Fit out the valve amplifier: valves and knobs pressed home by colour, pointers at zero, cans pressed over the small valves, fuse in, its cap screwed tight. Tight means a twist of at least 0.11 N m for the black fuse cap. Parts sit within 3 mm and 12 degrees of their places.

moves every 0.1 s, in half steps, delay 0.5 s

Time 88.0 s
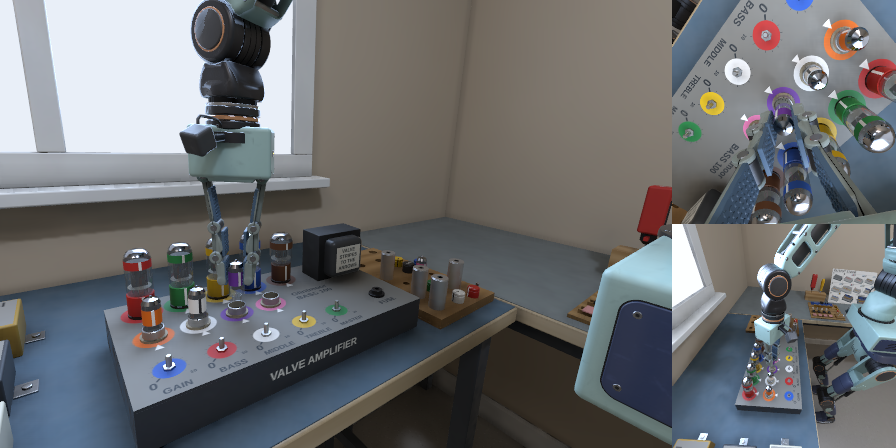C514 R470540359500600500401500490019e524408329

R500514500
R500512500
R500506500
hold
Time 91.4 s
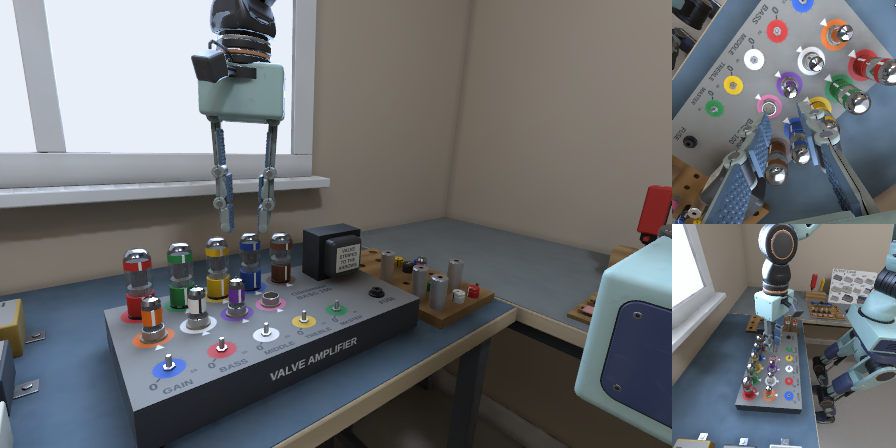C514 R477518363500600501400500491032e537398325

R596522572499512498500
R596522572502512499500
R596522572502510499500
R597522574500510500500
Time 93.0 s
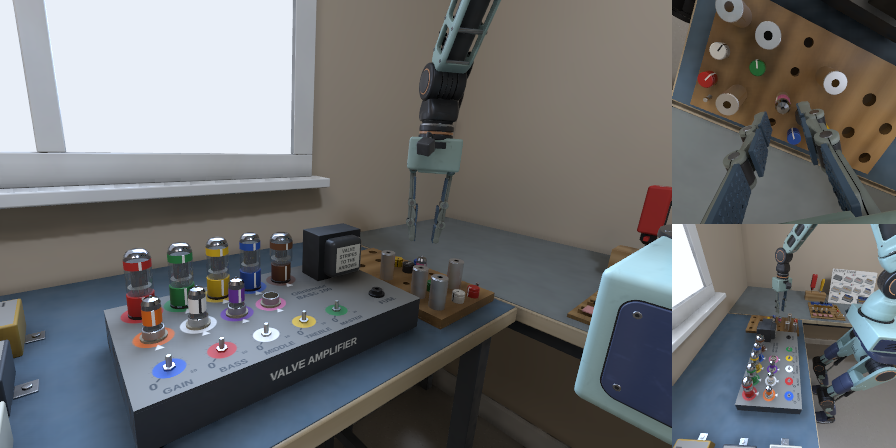C514 R549541418500600500402500519032e558406358

hold
R500522500
R500544500
R500550500
R500540500
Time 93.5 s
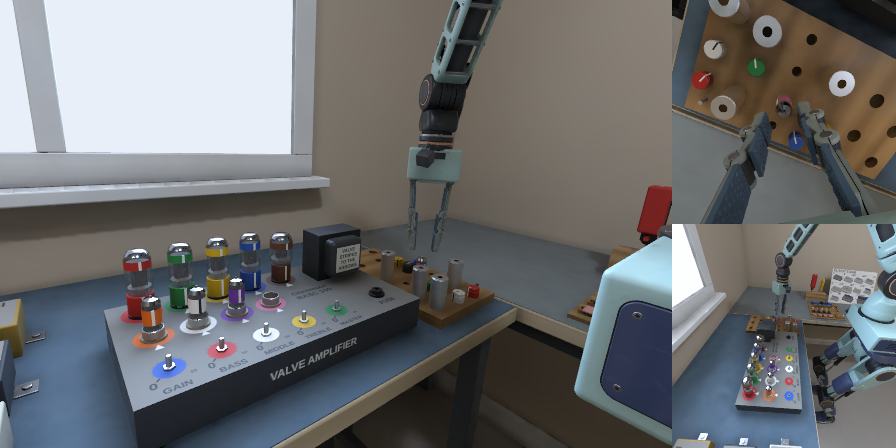C514 R550544418500600500402500519032e558409360

R500528500
R500516500500500500476
hold
hold
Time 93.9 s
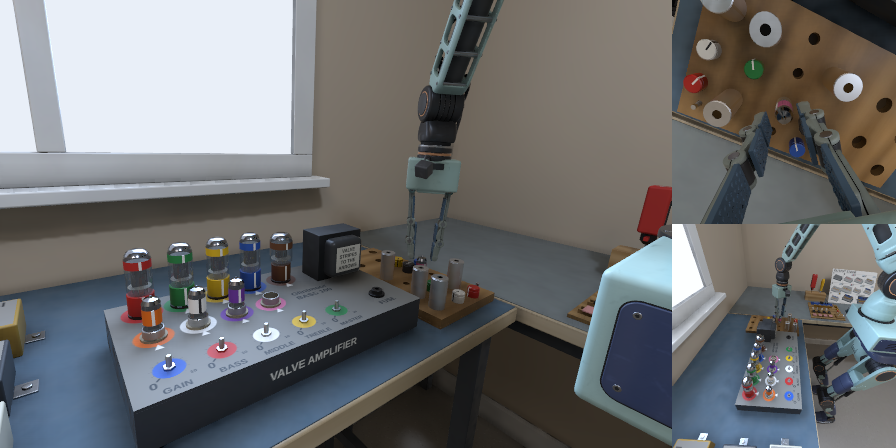C514 R550550418500600500402500519032e557411363

hold
hold
hold
R500498500
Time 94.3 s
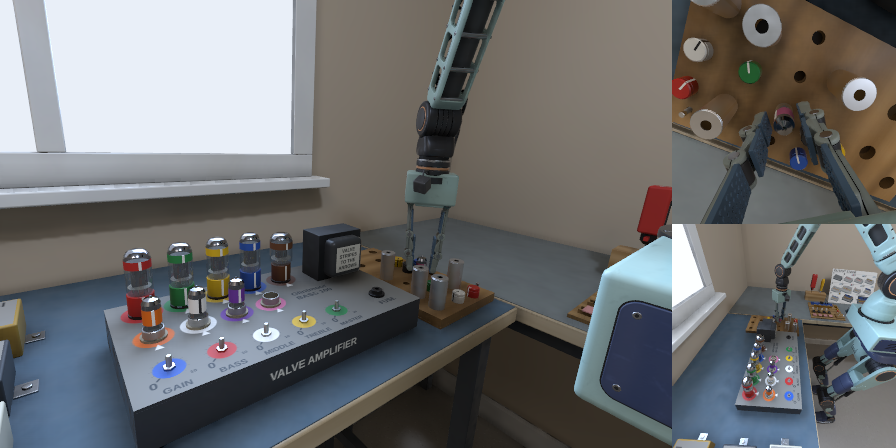C514 R550556418500600500402500519026e556415366

R500482500
R500458500
R500424500
R497400497
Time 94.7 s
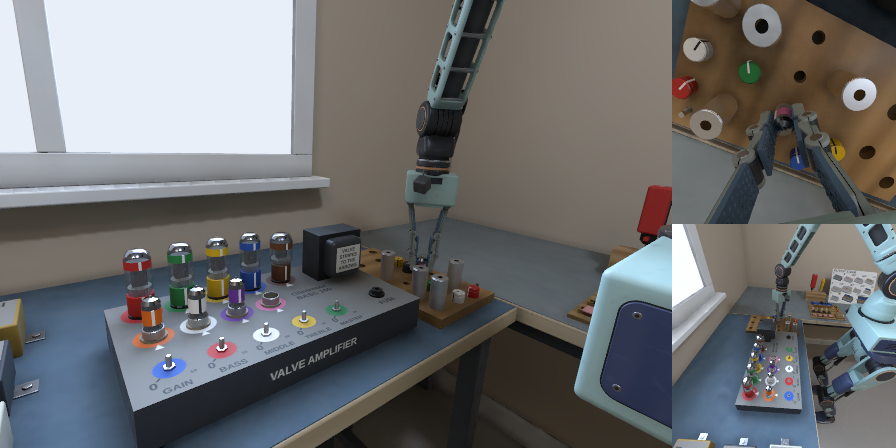C514 R550556418500600500402500519019e556415366

R486386488
R468390475497498499500
R440414456497494499500
R417444437499492498500
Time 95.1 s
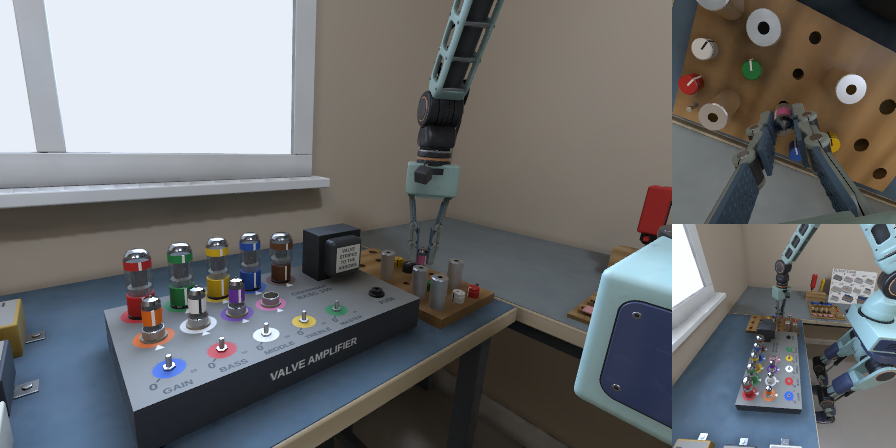C514 R550549418500600500402500519019e557412364

R402470427500492500500
R397488422498492501500
R396496423498492501500
R396498423498492501500
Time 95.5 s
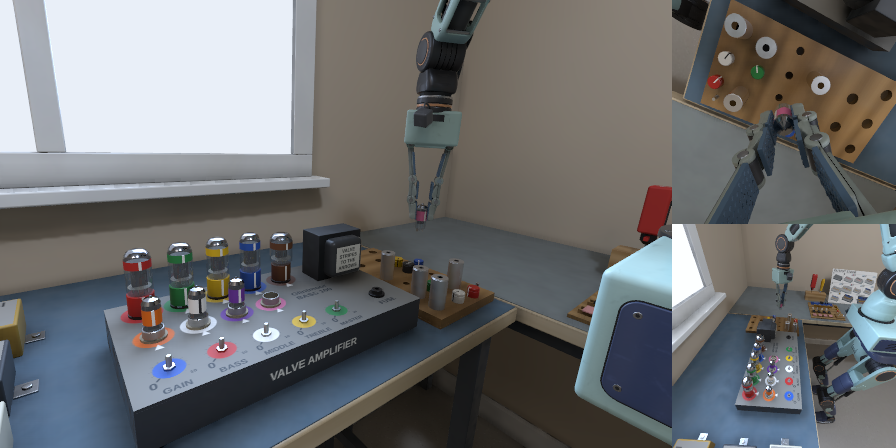C514 R545525414500600500402500518019e559400350

R397500420498492501500
R397502422500492500500
R398506424500492500500
R401516425498492501500
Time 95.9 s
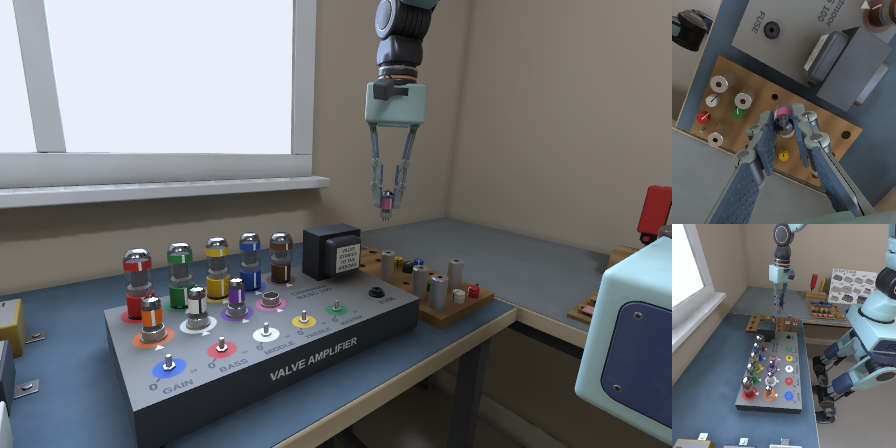C514 R523520398500600500401500512019e555395338

R410540432499492503500
R421564442499494503500
R449574463
R478572483
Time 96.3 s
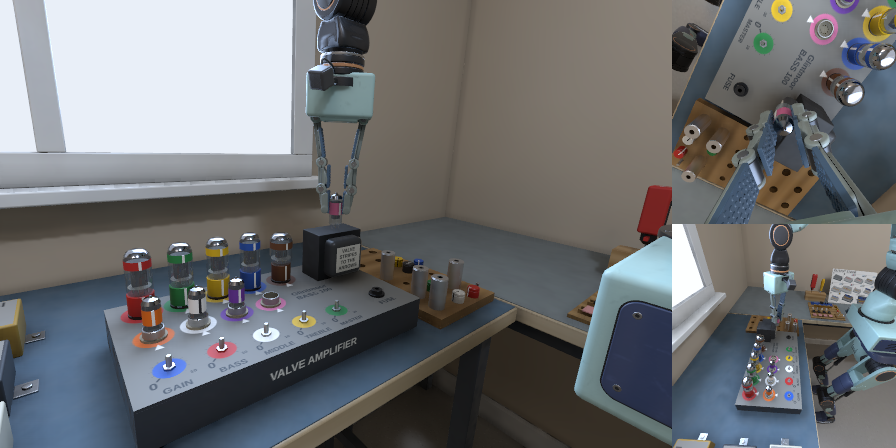C514 R500520382501600500400501506019e547395332

R497550497
R500526500
R501510502
hold
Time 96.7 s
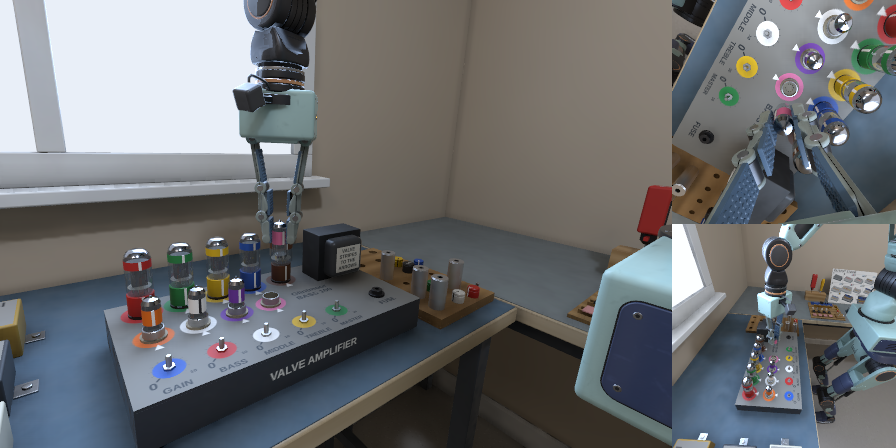C514 R481530368501600500400501501019e536400330

hold
hold
R502508499
R502518499
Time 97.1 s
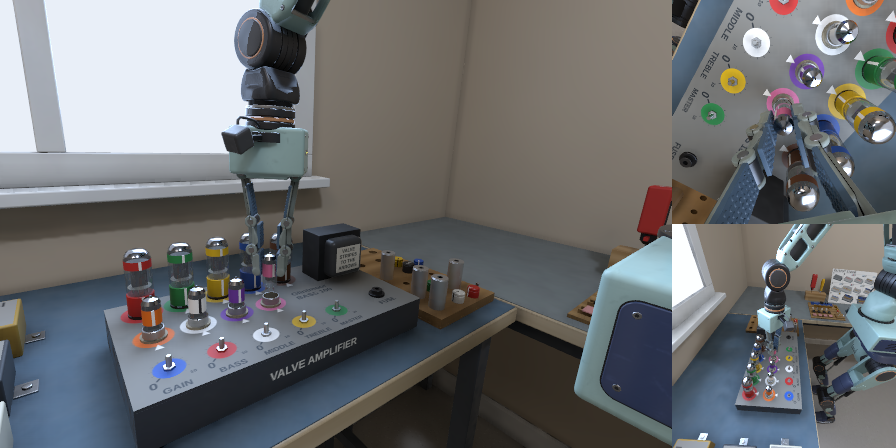C514 R480539367500600500400500501019e529405333

R502520499
R500516500
R500512500
R500510500
R500506500
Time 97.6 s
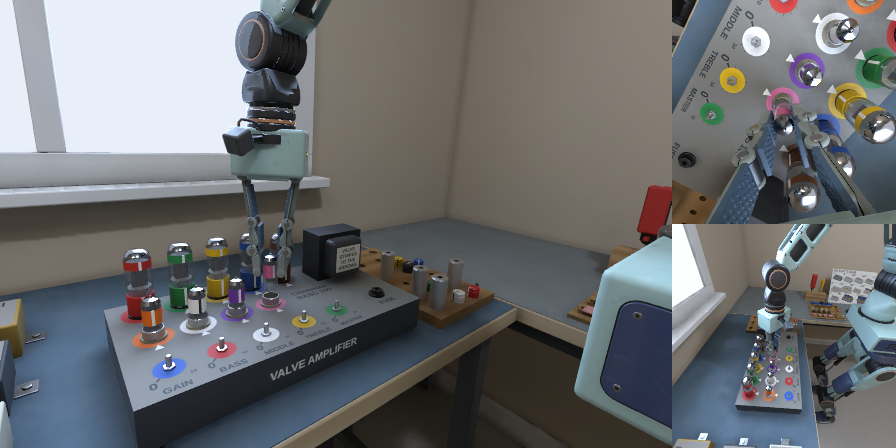C514 R480540367500600500400500501019e529406333

hold
R500500500
hold
R500502500
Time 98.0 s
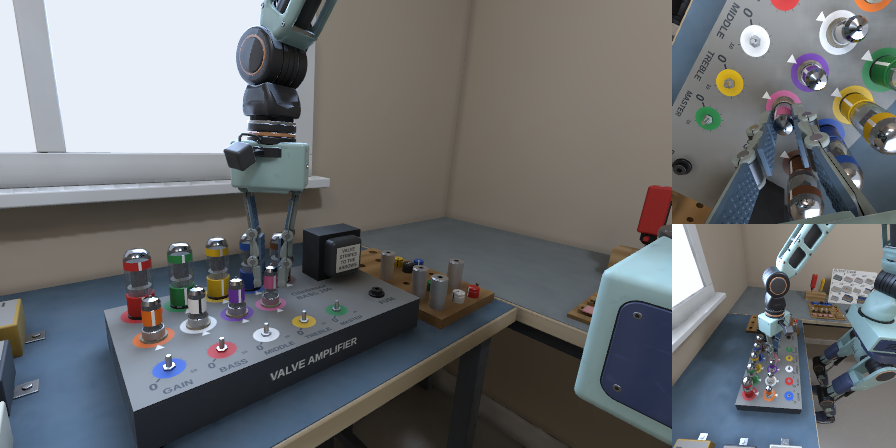C514 R480544367500600500400500501019e527408334

R500510500
R500520500
R500524500
R500528500
R500528500
hold
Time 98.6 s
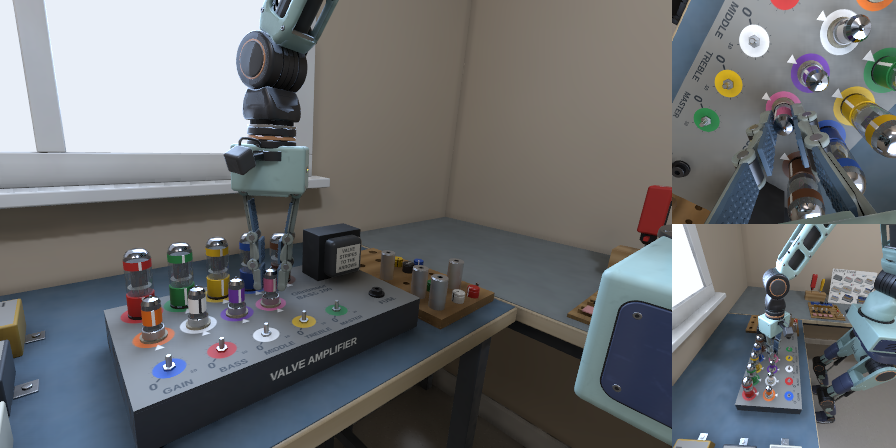C514 R480545367500600500400500501019e527408335

hold
R500512500
R500498500
R500496500
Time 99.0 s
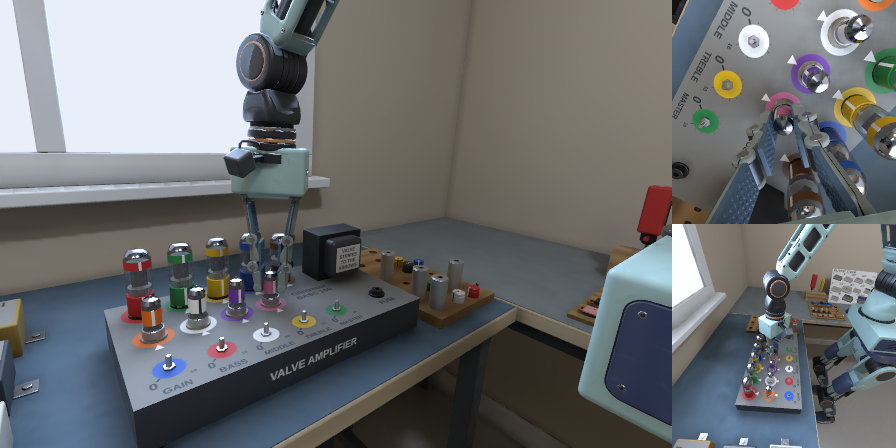C514 R480546367500600500400500501019e526409335

hold
hold
R500494500500500500513
hold
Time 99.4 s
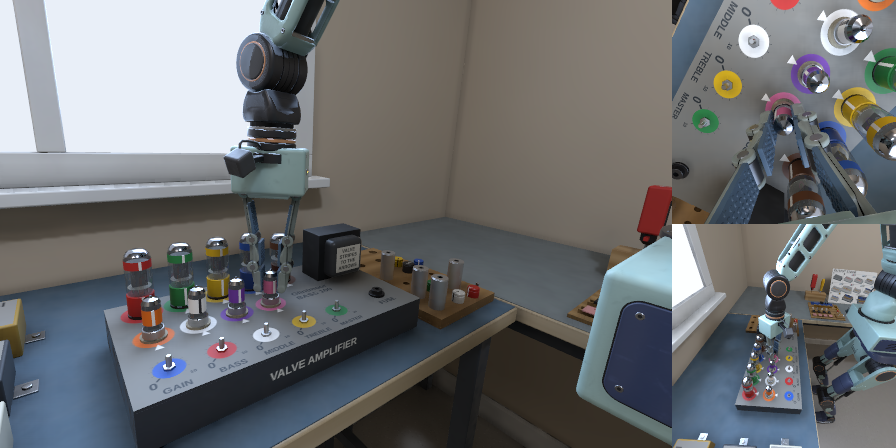C514 R480546367500600500400500501019e526409334

hold
hold
R500492500
R500470500
R500440500
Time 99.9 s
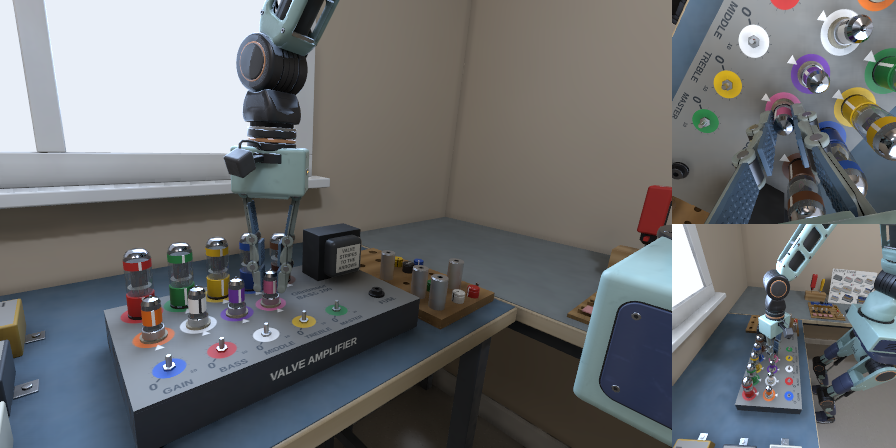C514 R480545367499600500400499501024e527408334

R502410499
R510394509
R525396524499504498500
R548424547499512498500
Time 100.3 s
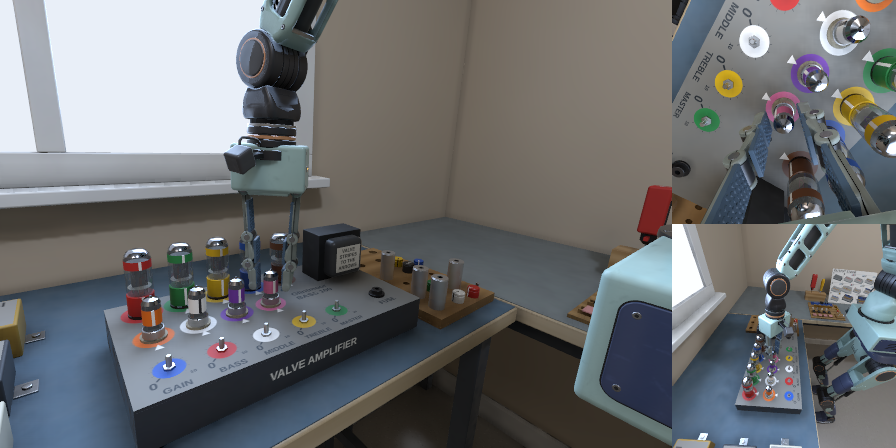C514 R480544367500600500400500501032e527408334

R571460570499522498500
R587494583499530498500
R591516585500536500500
R591526587500538500500
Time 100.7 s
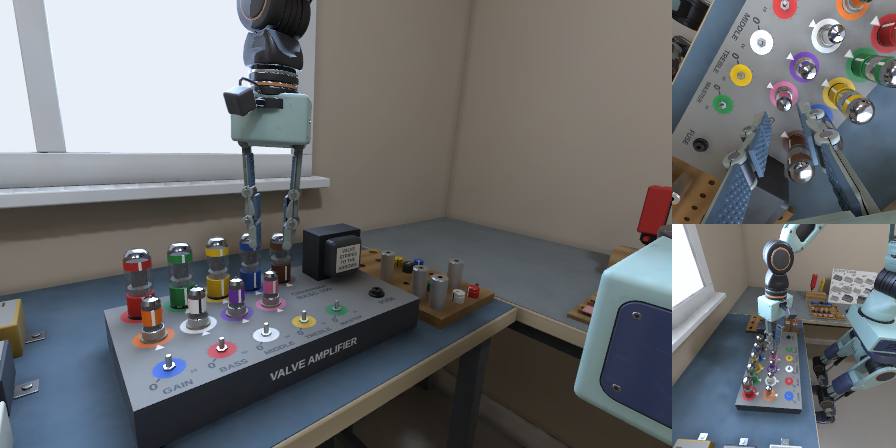C514 R481526367499600500400499501032e536399329

R591530585500538500500
R589530586502538499500
R589530586502536499500
R591530585499536498500
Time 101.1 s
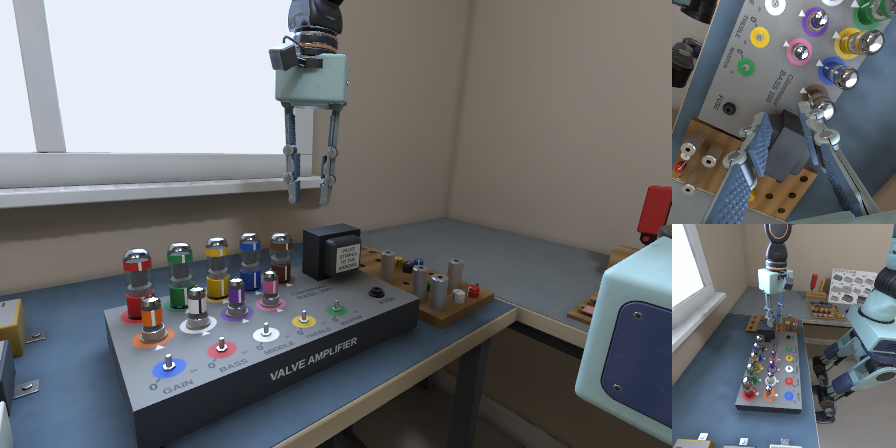C514 R498516383500600500402500520032e546395331

R591530585500538500500
R588534584502538499500
R588538584502538499500
R580552577502534499500
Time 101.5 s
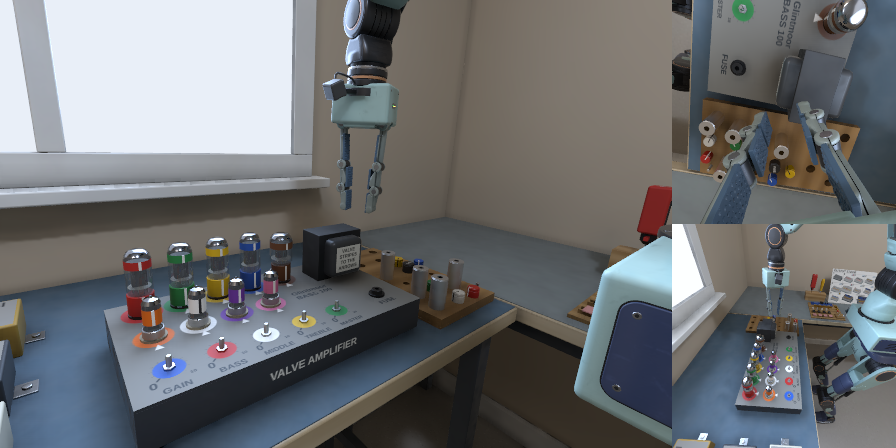C514 R518522401499600500412500547032e548399341

R572572567502528499500
R552580550502518499500
R530578531
R510558513
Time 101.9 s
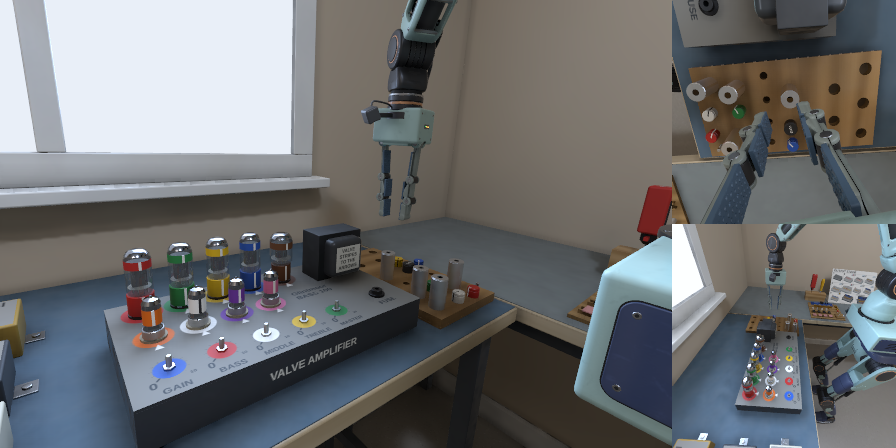C514 R538530420500600499429500570032e551406355

R501536502
R500516500
hold
hold
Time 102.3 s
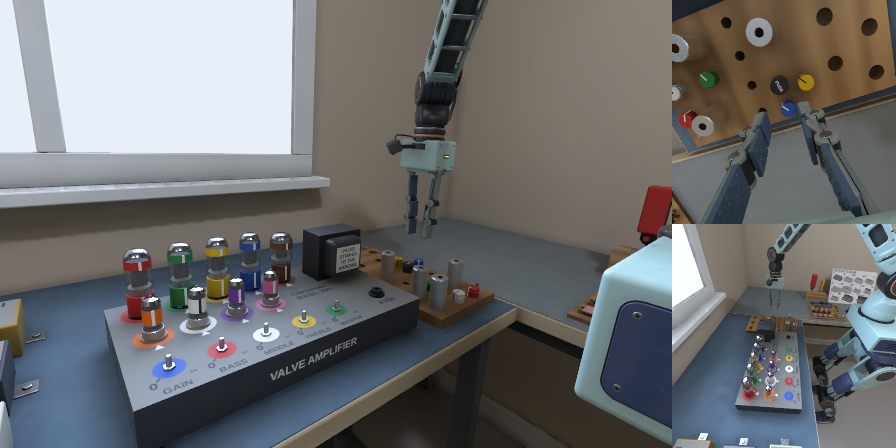C514 R552545433500600499443501582032e552419368

R499500498
hold
R500508500
R500522500
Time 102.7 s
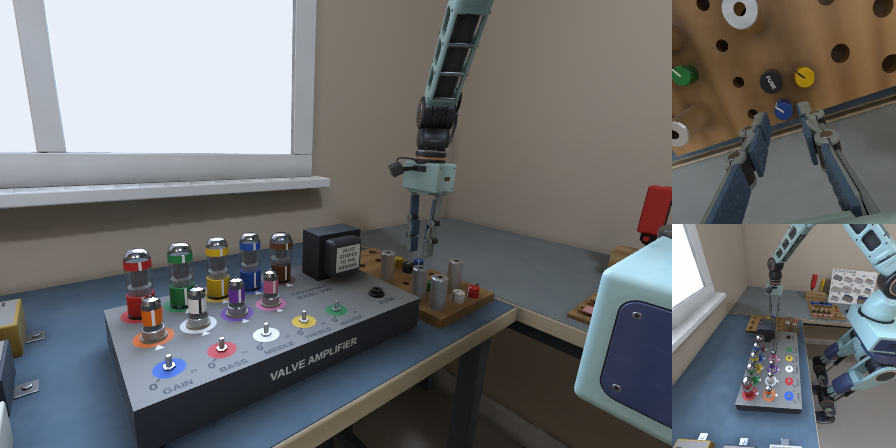C514 R553552434500600500442500582032e552421370

R500530500
R500528500
R500520500
R499514498
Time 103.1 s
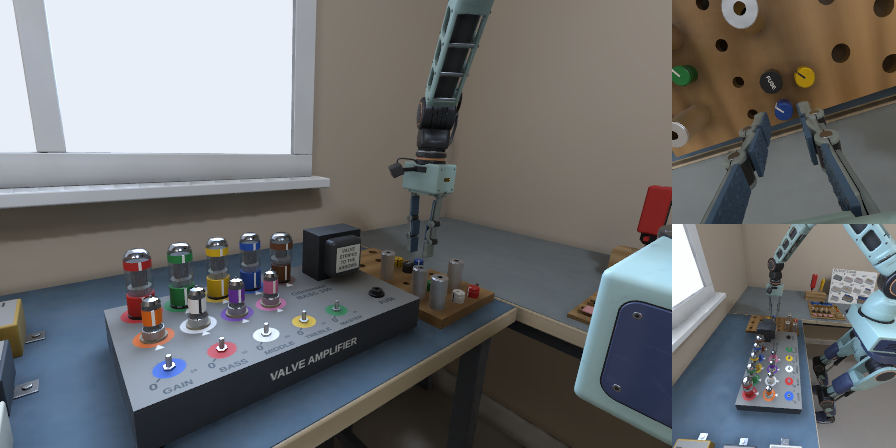C514 R553552433500600500442500582032e552421370

R499508498500500500477
hold
hold
hold
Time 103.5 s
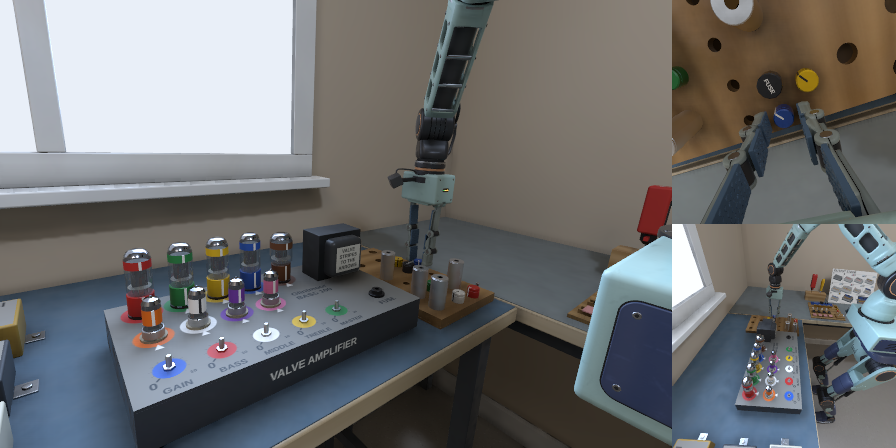C514 R553558433500600500442500582032e552424372

hold
hold
R500490500
R500470500
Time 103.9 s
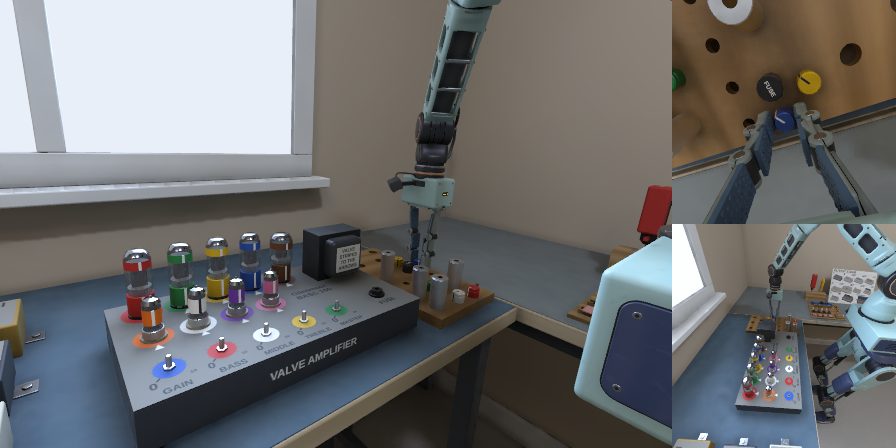C514 R553559433500600500442500582021e552425373

R500442500
R500412500
R491398489
R473396468
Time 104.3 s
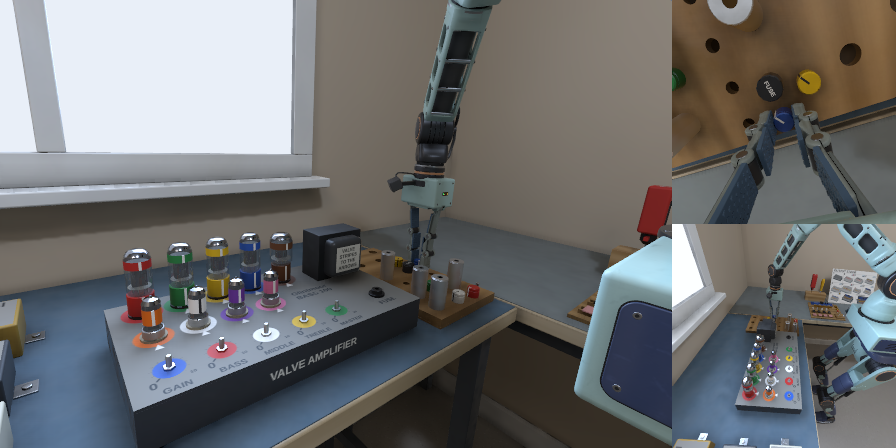C514 R553559433500600500442500582021e552425373

R452414444
R436440425497498499500
R424466413497496499500
R420484408498496501500
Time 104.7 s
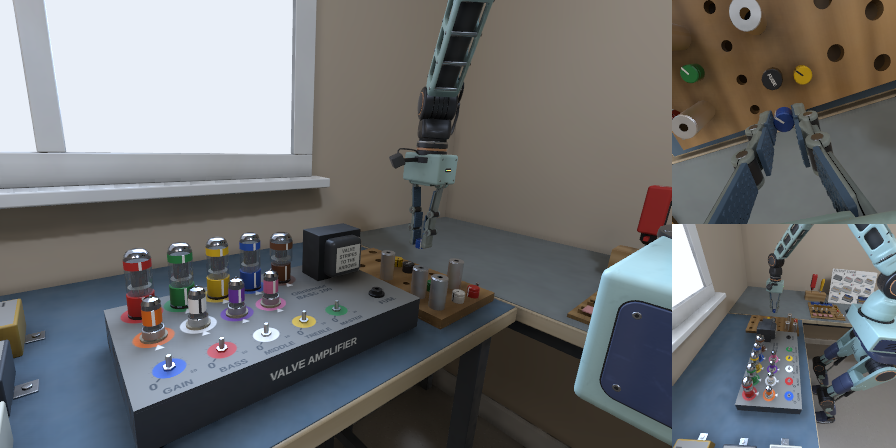C514 R552541433500600501442499582021e553415365

R419492406498496501500
R419496406498496501500
R419496406499496498500
R421496405500496500500
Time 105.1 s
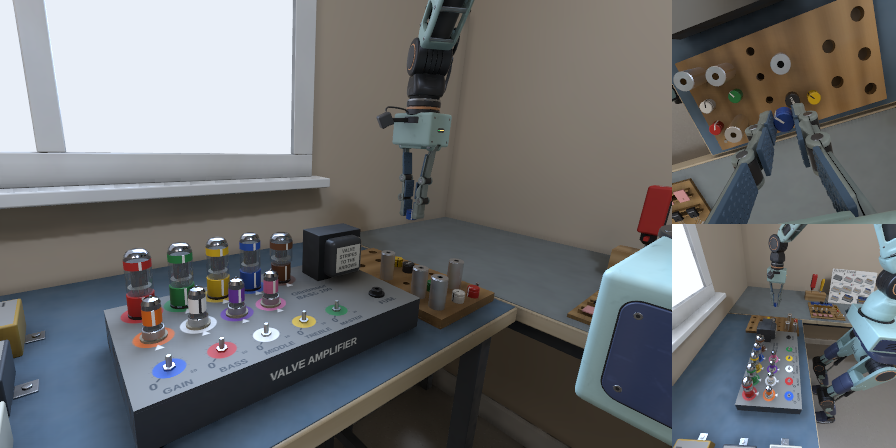C514 R541528420500600500442500581021e551405353

R418496404498496501500
R421496405498496501500
R420496408498496501500
R421496405498496501500
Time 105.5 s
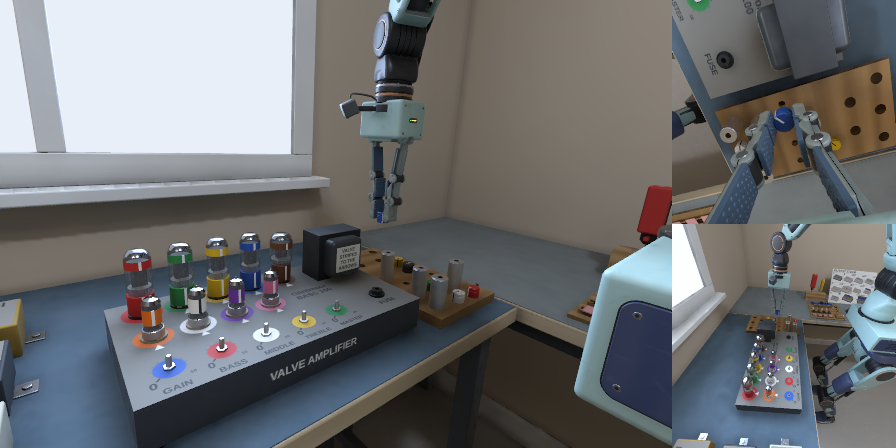C514 R523526400500600500439500579021e547399339

R419496406498496501500
R419496406500496500500
R421496405500496500500
R421496405498494501500
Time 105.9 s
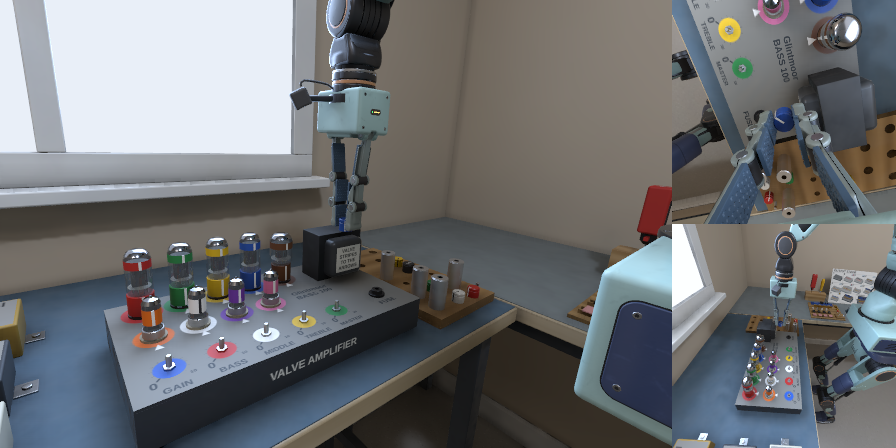C514 R505525379500600501437500577021e543396328

R419500406
R419508406498496501500
R426528412e454526478
R436556425e445536484
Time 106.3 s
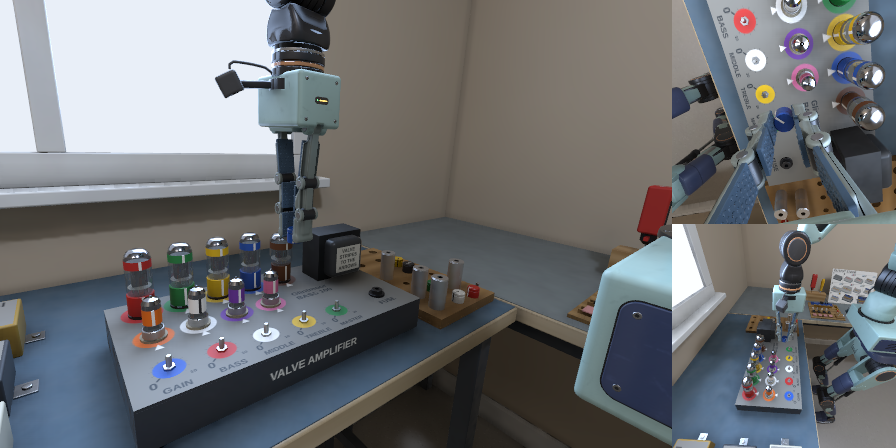C514 R487524359500600501434500576021e539395319

R453570446e445540488
R475572472e455536497
R492556491499498503500
R500536500
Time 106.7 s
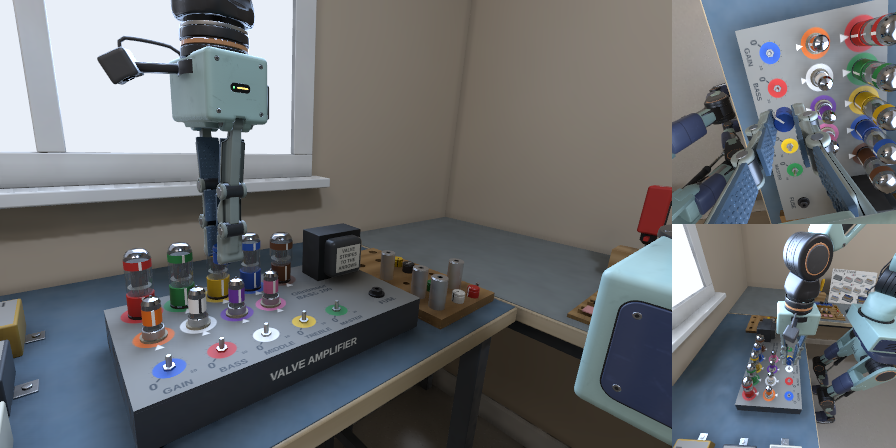C514 R469525338501600500432500573021e531398311

R503516501
hold
hold
hold
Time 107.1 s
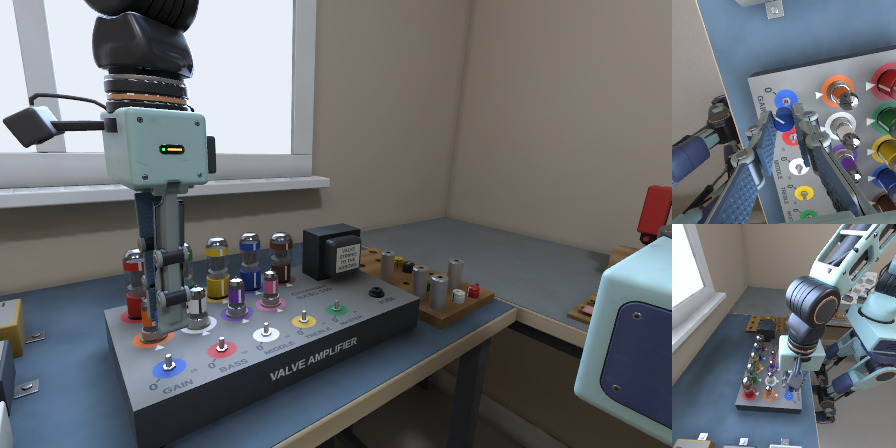C514 R461540328501600500432500573021e520407309

R497508503
R493516505
R494518502
R498514501
R500510500
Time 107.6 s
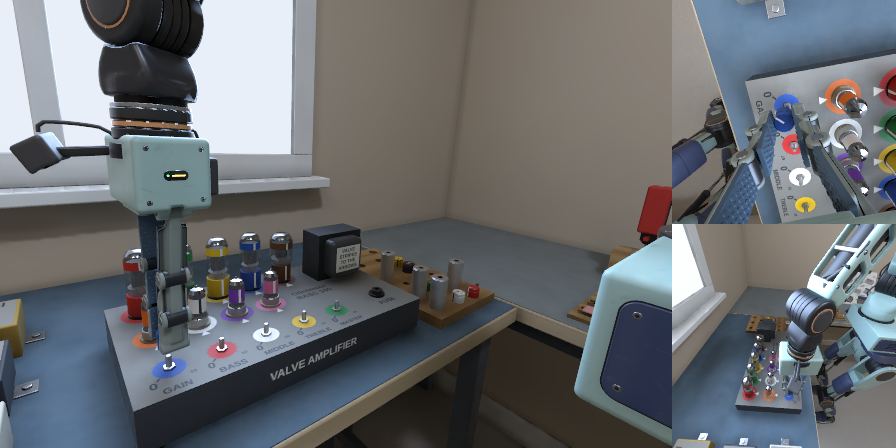C514 R461543329500600500431500573021e517409309

R500508500
R500506500
hold
hold
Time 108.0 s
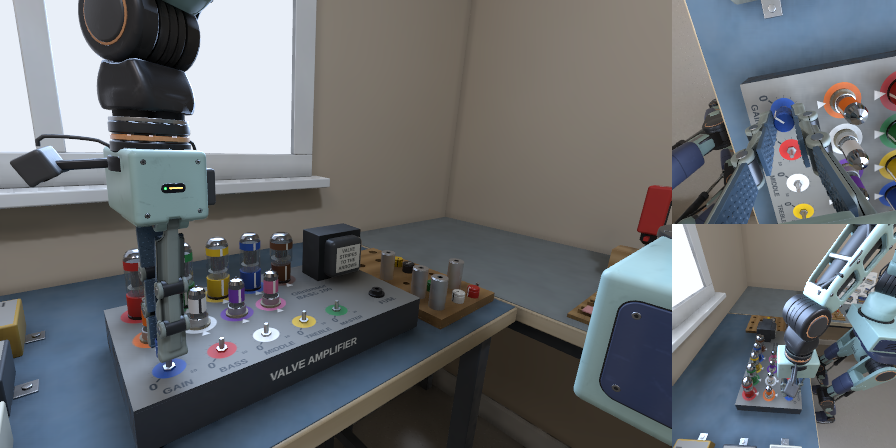C514 R460546329500600500431500573021e516411310

R500510500
R500520500
R500520500
R500520500
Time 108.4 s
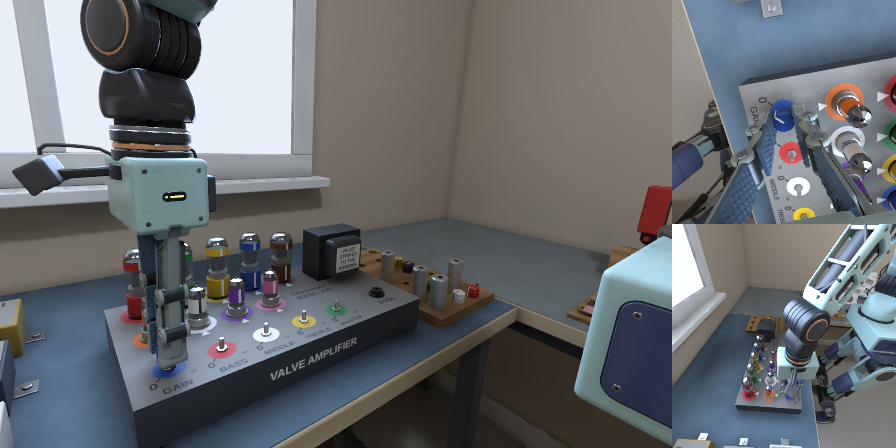C514 R460547329500600500431500573021e515412310

R500522500
R500524500
R500526500
R500524500
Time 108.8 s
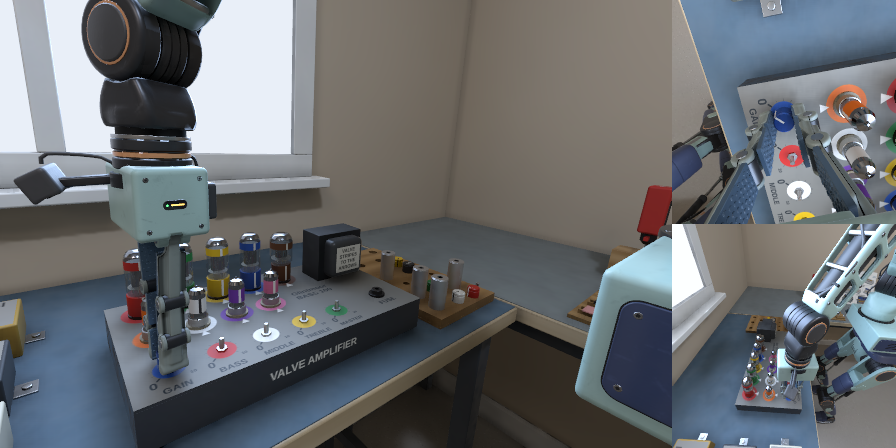C514 R460549329500600500431500573021e514412310

R500518500
R500512500
R500510500
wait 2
R500502500
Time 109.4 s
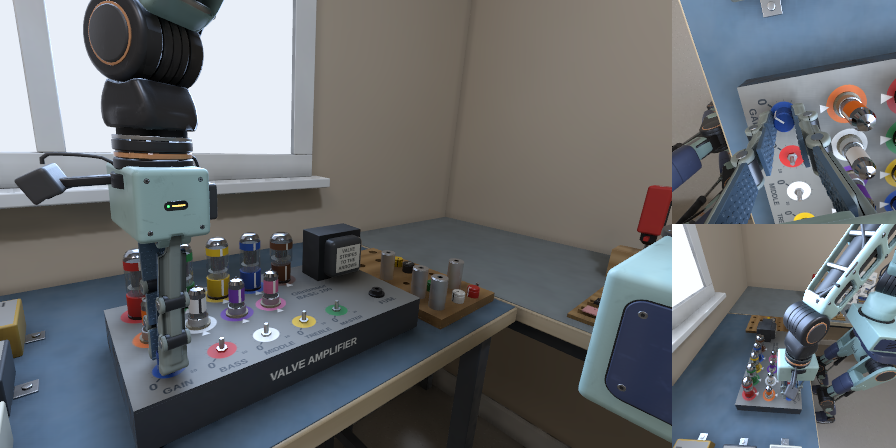C514 R460549329499600500431500572021e513413310

R500496500
hold
R500494500
hold
hold
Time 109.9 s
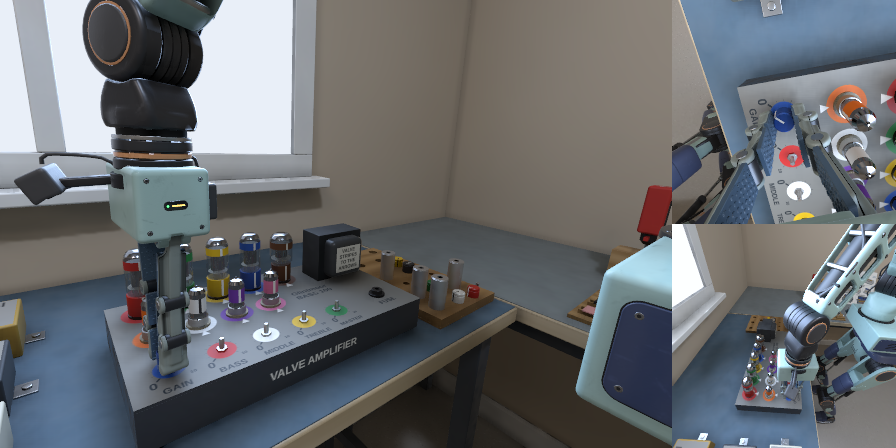C514 R460549329499600500431500572021e514413310

R500494500499502498512
hold
R500496500500500500500
hold
R500490500
R501470502
R515458511
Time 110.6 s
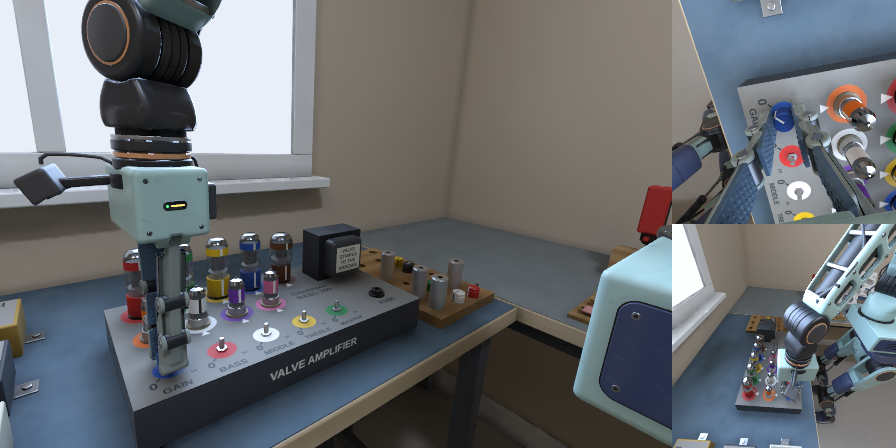C514 R460549329500600500431500573022e514412310

R541458526500498500500
R570470546500494500500
R594486562500488500500
R606498570499484498500
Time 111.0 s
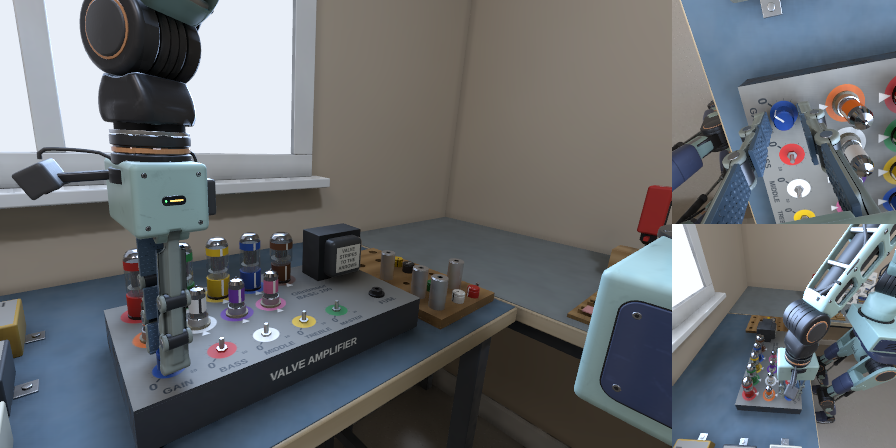C514 R460547329500600500431500573033e515412310

R608502571499482498500
R608502571502480499500
R608502571502478499500
R610502571501478497500
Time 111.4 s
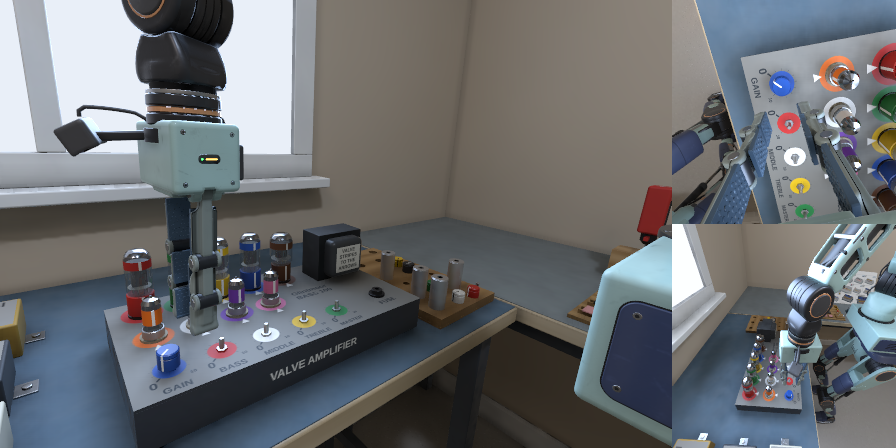C514 R468539334499600500430499571033e523404312

R608500571499478498500
R609500573500478500500
R610502575502478499500
R611502572502478499500
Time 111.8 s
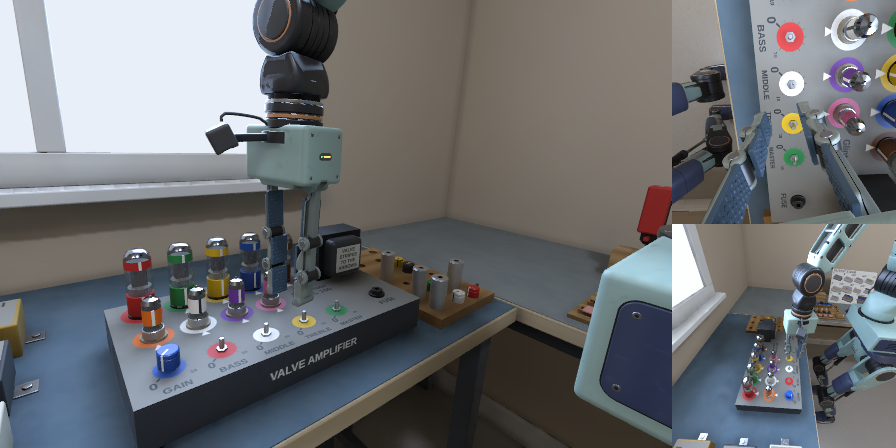C514 R492539350499600500421499561033e535398321

R611502572501478497500
R611500572501478497500
R609500573502478499500
R608502571502480499500e557508541
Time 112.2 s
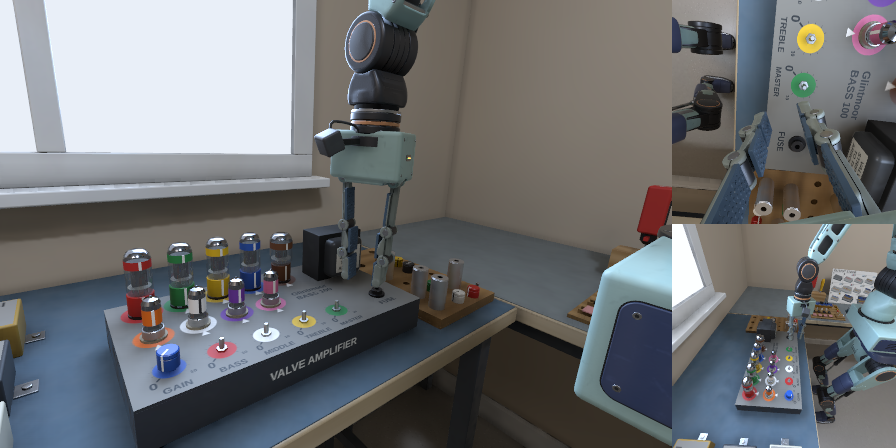C514 R516539365499600499412499547033e547395330

R610502571501484497500
R598506563501488497500
R575514549502494499500
R546520531
